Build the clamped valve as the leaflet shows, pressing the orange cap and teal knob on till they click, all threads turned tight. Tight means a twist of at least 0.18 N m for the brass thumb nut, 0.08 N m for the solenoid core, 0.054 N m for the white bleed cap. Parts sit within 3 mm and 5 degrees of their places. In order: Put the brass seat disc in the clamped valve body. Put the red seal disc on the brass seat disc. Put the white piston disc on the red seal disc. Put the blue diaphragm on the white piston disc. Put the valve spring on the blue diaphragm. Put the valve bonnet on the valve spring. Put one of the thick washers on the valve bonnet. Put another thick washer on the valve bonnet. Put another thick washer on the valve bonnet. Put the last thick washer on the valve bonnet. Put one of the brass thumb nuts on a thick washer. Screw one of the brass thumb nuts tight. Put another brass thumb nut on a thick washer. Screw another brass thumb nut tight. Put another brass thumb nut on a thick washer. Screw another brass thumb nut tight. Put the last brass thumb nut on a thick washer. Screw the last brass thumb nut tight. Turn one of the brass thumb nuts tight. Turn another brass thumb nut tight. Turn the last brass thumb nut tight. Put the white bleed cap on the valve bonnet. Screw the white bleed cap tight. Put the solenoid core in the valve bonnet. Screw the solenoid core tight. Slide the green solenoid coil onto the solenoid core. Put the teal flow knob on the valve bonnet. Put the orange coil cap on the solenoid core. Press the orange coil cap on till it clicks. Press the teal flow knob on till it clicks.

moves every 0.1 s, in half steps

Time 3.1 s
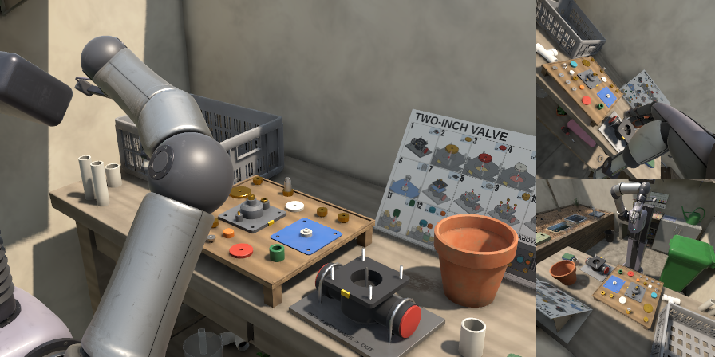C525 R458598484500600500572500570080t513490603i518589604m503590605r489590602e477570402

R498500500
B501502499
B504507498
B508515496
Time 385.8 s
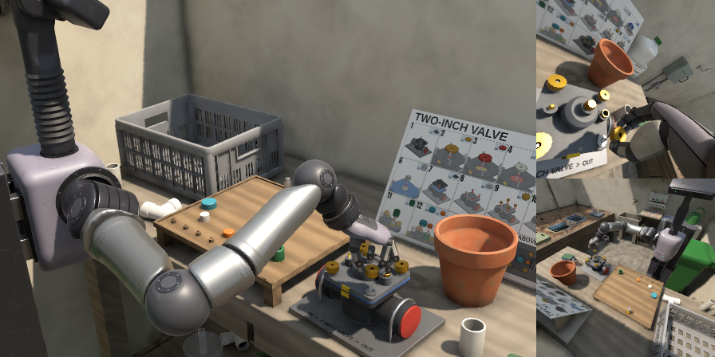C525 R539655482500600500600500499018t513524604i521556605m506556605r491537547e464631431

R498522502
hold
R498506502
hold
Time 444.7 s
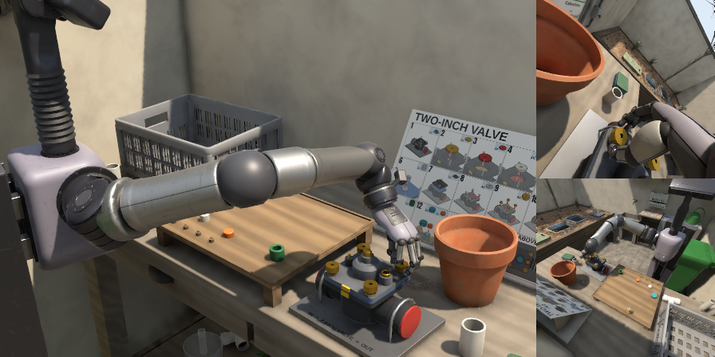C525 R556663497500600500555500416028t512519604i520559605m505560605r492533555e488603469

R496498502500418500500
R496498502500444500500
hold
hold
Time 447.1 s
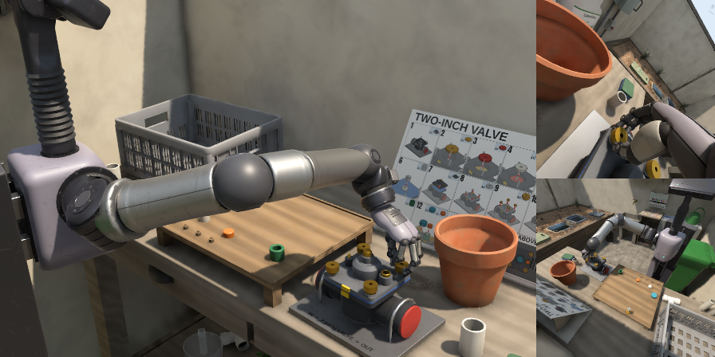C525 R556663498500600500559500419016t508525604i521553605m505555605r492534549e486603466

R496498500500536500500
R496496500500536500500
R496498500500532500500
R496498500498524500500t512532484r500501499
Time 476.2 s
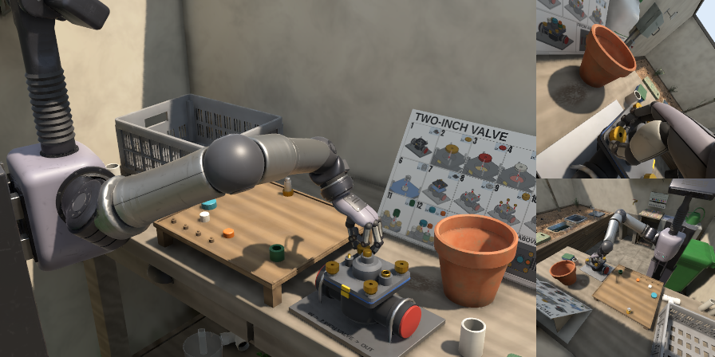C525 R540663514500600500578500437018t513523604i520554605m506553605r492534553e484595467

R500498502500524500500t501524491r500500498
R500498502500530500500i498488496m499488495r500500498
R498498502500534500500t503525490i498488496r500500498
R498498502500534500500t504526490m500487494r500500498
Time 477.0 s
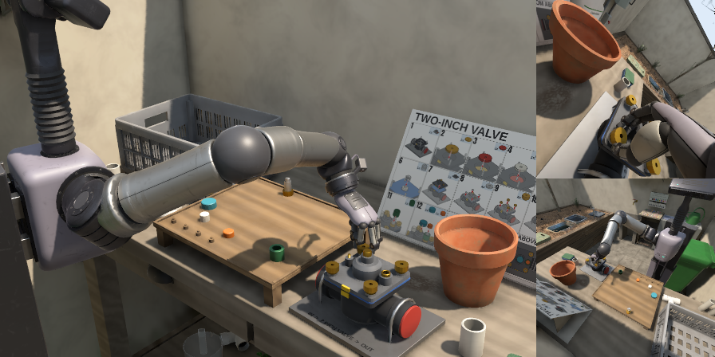C525 R541663514500600500552500415017t508524604i520553605m506554605r492535548e486595475

R496498502500532500500t510532486r500501499
R496498502500526500500t512532485m497482491
R496498502500518500500
R496498502500514500500
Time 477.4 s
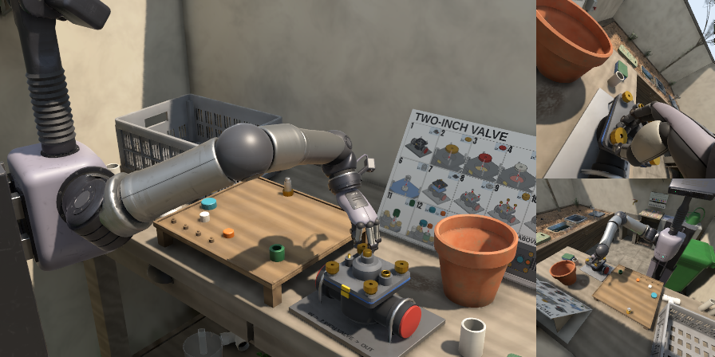C525 R541663514500600500541500409016t507524603i520552605m505554605r492536547e487595478

R496498500500512500500
R496498500500512500500t515531485i497486494
R496498500500512500500
hold
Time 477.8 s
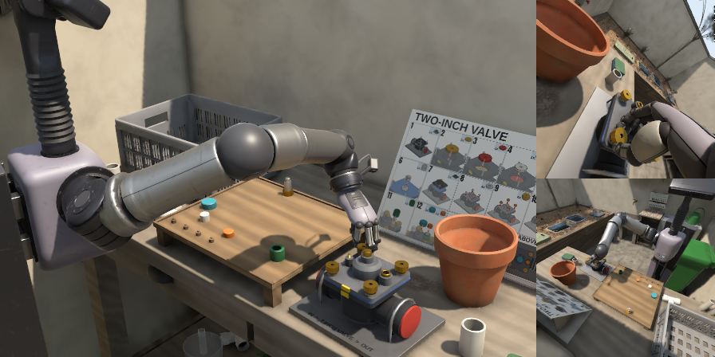C525 R541663514500600500536500407016t508524603i520553605m505554605r492536547e487596479

hold
Rt515532485i497485494
hold
hold
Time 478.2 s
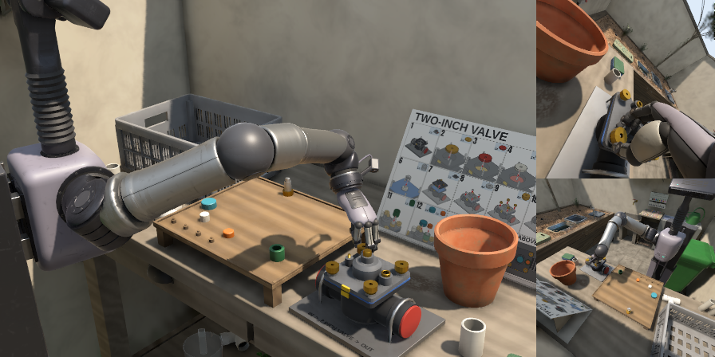C525 R541663514500600500535500406016t508524604i521553605m505554605r492536547e487596480

Rt509517494i498492497m500491496
Rt499500500i499500500m500500501
Rt500499500i500502500m500501500
Rt500498500i500503500m500503500
Rt501497500i500503500m500504500
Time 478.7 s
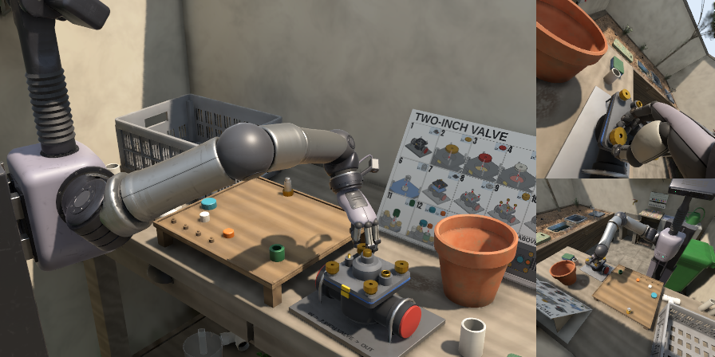C525 R541663514500600500534500406021t507522604i521555605m505556605r492536547e487596480

Rt502494500i500507500m500507500r500499502
Rt504494500i500505500r500499504
Rt504497501r500499505
Ri499501500m500505500r500499505
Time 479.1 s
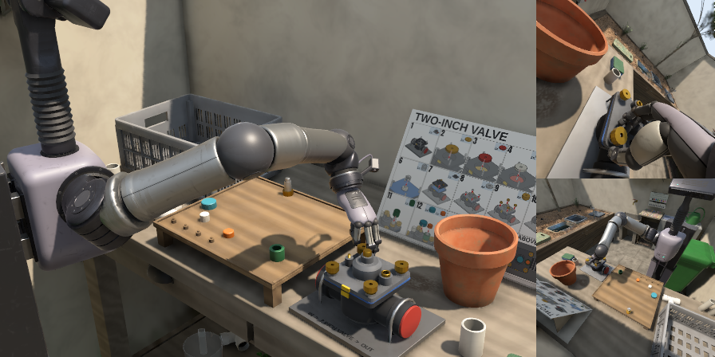C525 R541663514500600500534500406031t510516604i521561605m505559605r492535551e487596480

Rm500505500r500499504
Rt501501500
Rm500506501
Rr500500501
Rt501500500m500506501
Rm500506501
hold
Rm500506501
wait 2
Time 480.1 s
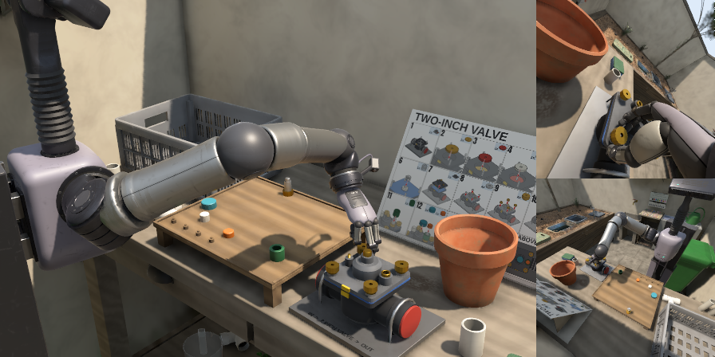C525 R541663514500600500534500406031t513517604i520561605m505561605r492534555e487596480

R496478498m500507502
R496456496
R497428490500498500500
R495414482502494500500m500499500
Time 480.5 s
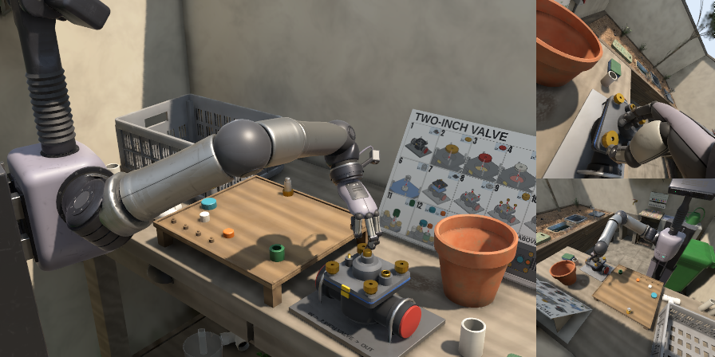C525 R541656513500600500534500406034t513517604i520561605m506567607r492534555e486594479

R495426454500486500500m500495499
R493450421500478500500
R492474397500474500500m500496499
R493490391500474500500
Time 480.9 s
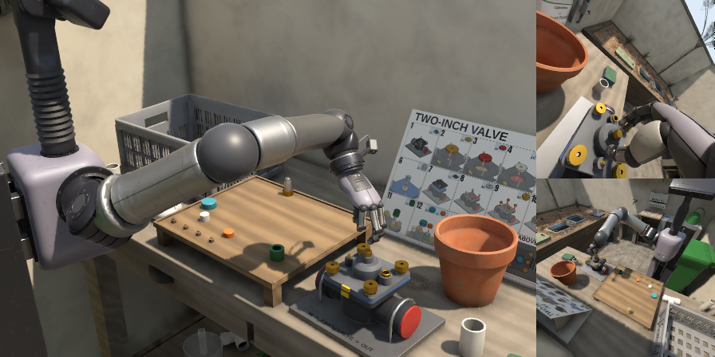C525 R540648502500600500544501410032t513517604i520561605m505562605r492534555e482591468

R490498399500474500500
R491504409500476500500
R493510421500478500500e467550412
R494520432498480500500
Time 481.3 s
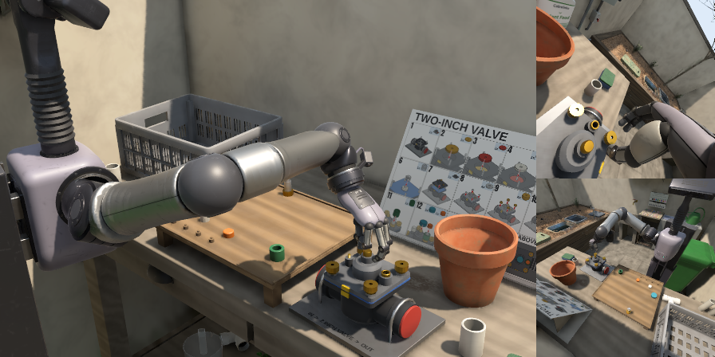C525 R539649487500600501555501417031t513517604i520561605m505561605r492534555e476597452

R495530450498486498500
R496536470
R497538486500496500500
R498536494
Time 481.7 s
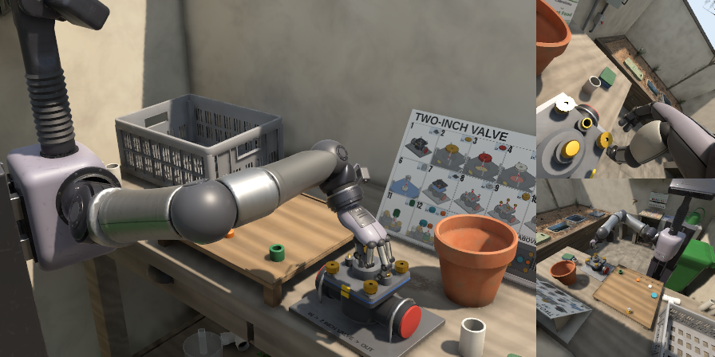C525 R539654482500600500560500420031t513517604i520561605m505561605r492534555e474603445

R498530498
R498522500
R498512502
hold
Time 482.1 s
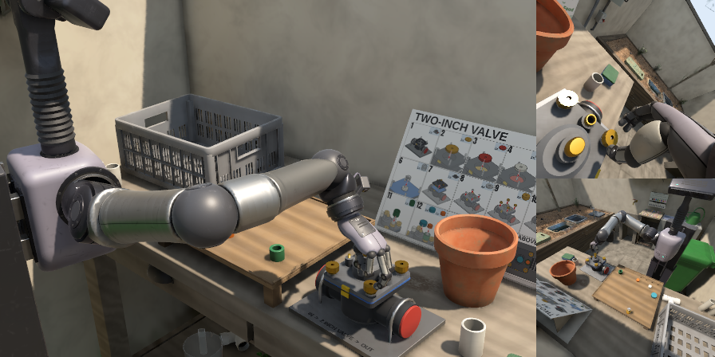C525 R539658481500600500560501420031t513517604i520561605m505561605r492534555e474605444

hold
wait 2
R500506504t500503500i500499500m500498500
R500514506498500498500t501512497i500495499m500494498r500500498
R500520506t500505499i500498500m500497499r499500500
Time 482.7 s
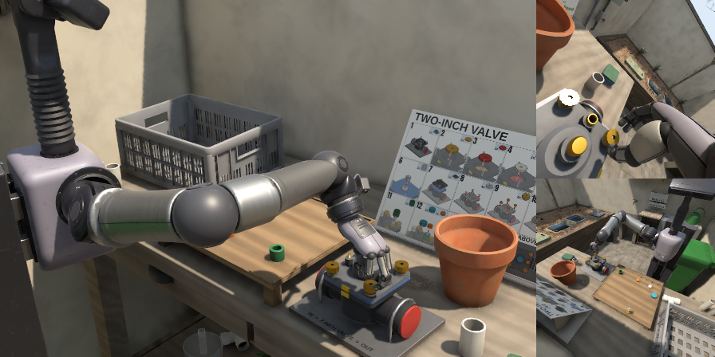C525 R539659482500600500560500420026t513520604i520560605m505559605r492534555e474605445

R500520504t501513497i500493499m500493498r500500498
R500516502t499494502i500501501m500503501r500500501
R498512502m500503501
R500514500t500491502i500504501m500505502
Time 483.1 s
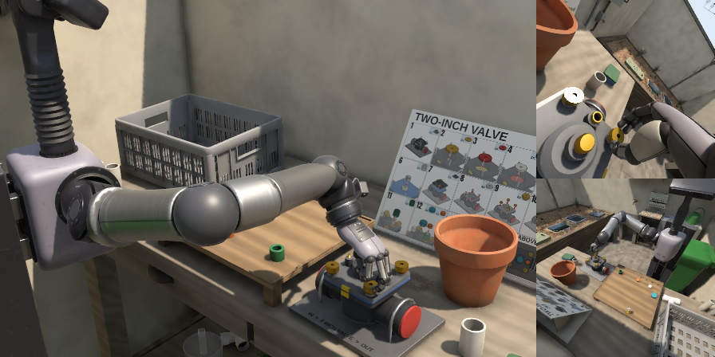C525 R539661482501600500560499420024t512522604i520558605m506558605r492534555e475605445

R500508500t500495501i500502500m500502501
Rt500499500
hold
hold
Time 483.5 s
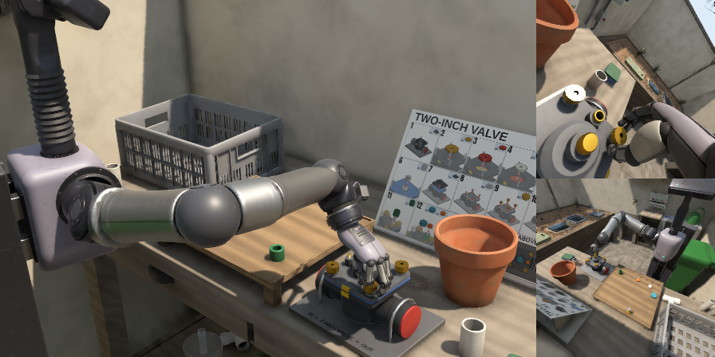C525 R539663482500600500560499420029t512518605i520560605m506560606r492534555e475605445

hold
Rt500501500
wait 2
Rt500506500i500495500m500494500
hold
Rt500506500i500495500m500494500
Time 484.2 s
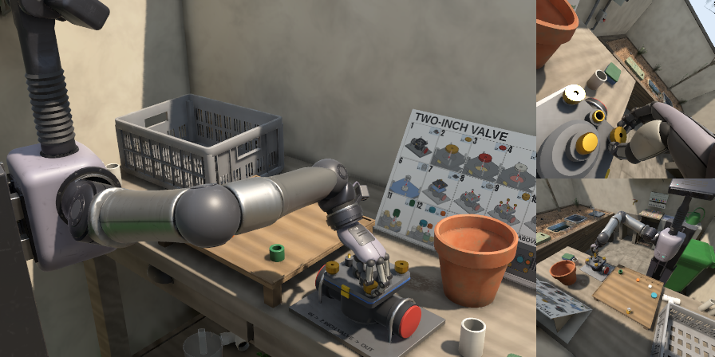C525 R539663482501600500560500420021t513522605i520556605m506556606r492534555e475605445

Rt500500499i500495500m500494500
Rt501508498i500497499m500496498
Rt502522493i499491497m499490495r500500498
Rt504534485i498486494m499486492
Rt504535483i498485494m499484492r500500497
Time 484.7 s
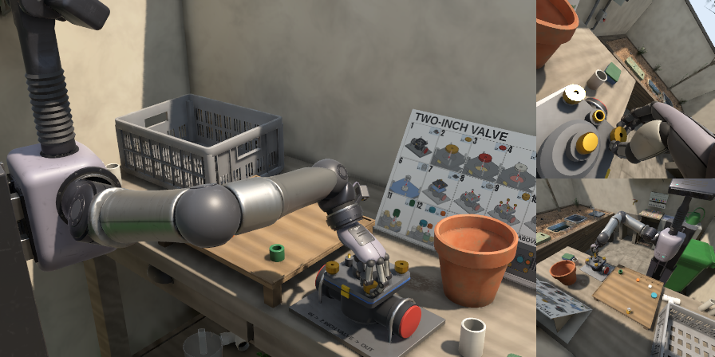C525 R539663482500600500560500420017t513524604i520554605m505554605r492534554e475605445

R500498502500506500500i498484494
R500498500500514500500r500500498
R500498502500524500500i497484494m499483492r500500498
R500498502500530500500r500500498
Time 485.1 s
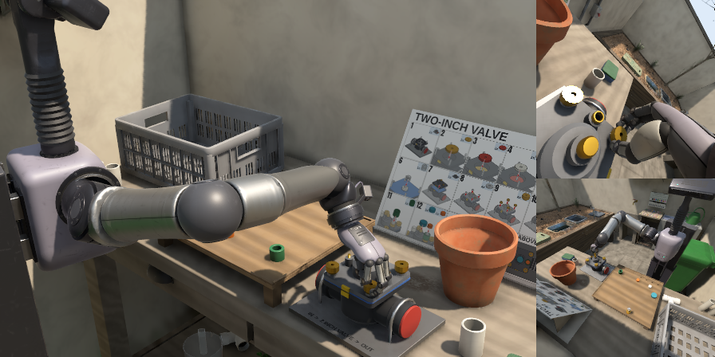C525 R539663482500600500554500416017t512524604i521554605m506554605r492534551e476604447

R500498502500534500500
R500498500500534500500r500500498
R498498500500534500500
R498498500500534500500t509534484r500501498
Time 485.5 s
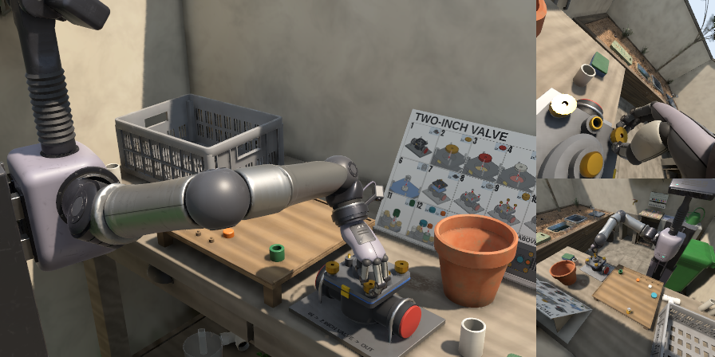C525 R539663482500600500538500407016t508525604i521553605m506555605r492534549e478602451

R498496500500536500500
R496496500500536500500
R498498502500536500500
R496498500500534500500t513534484m498482491r500501499
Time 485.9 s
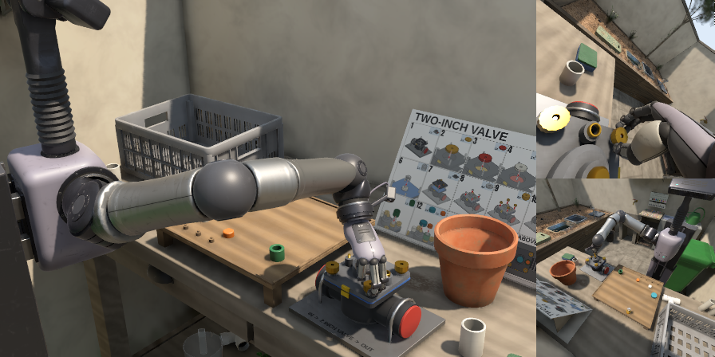C525 R540663482500600500520500402015t506525604i521552604m506555605r492535548e480600455

R496496500500528500500
R496496500500520500500
R496496500t516533483r500501499
hold
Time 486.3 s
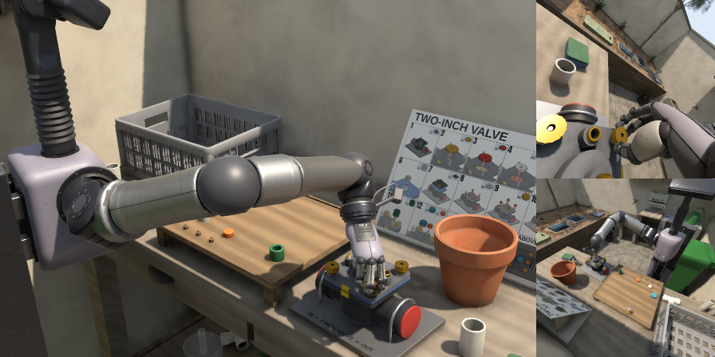C525 R539663482500600500510500400014t506526603i522553605m502553605r492536547e482600458

Ri496484494
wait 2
Rt509518494i497491497m502491496
R496496498500496500500t499500500i499500500m500500501
R496496498500470500500t500498500i499502500m500502500
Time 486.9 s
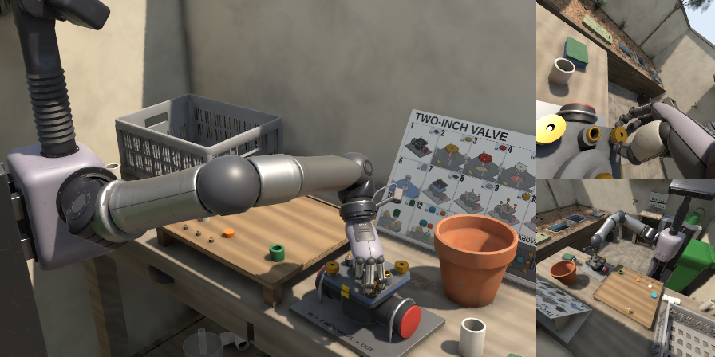C525 R539663482500600499510499400015t506525604i523553605m502553605r492536546e482600458

R496496500500440500500t500498500i500503500m499503500
R496496502500416500500t501498500i500504500m499504500
R496496502500410498500t502495500i500505500m500505500r500499502
R498498502500430498500t505495500i498503500m502503500r500499504
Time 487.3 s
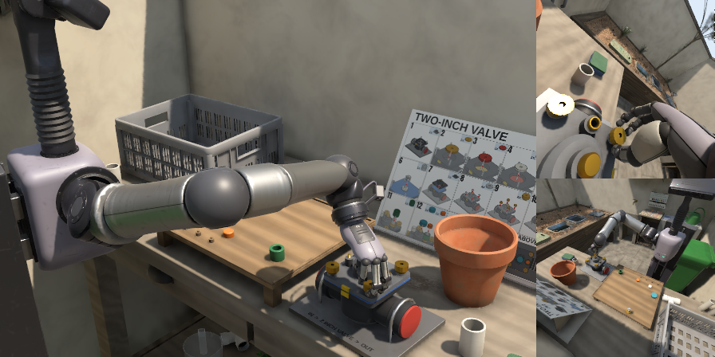C525 R539662482500600500544500410024t507521604i523558605m501557605r492536547e477602450

Rt505497500m503502500r500499504
R500500504500482500500t504500500m503501500r500499505
Rr500499504
Ri499500500r500499504
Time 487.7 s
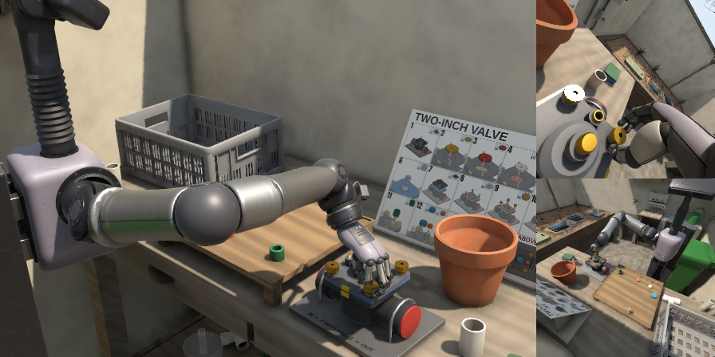C525 R539663482500600500559500420028t512519604i521559605m505559605r492534553e475604445

R498498502
hold
Rr500500501
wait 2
Rt501504500i500496500m500495500
hold
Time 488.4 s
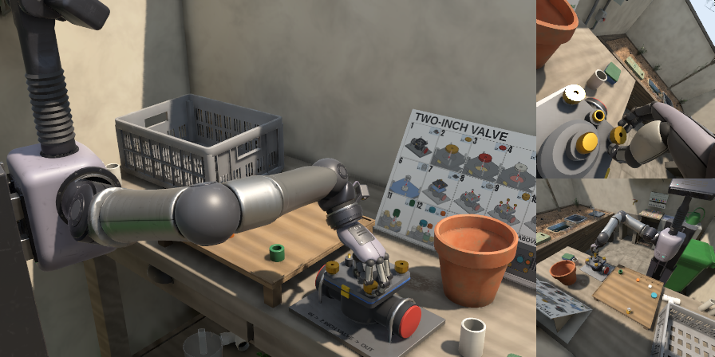C525 R539662482500600500559500420026t512520604i520559605m505559605r492534555e475604445

Ri500496500
Rt500503501i500501500m501495500
Rt500505499i500498499m500497499
Rt502518494i499491497m500491496r500500498
Rt502523491i498488496m499489494
Rt502521492i498489497r500500497
R498498502500506500500t502522492i498488497m500488495
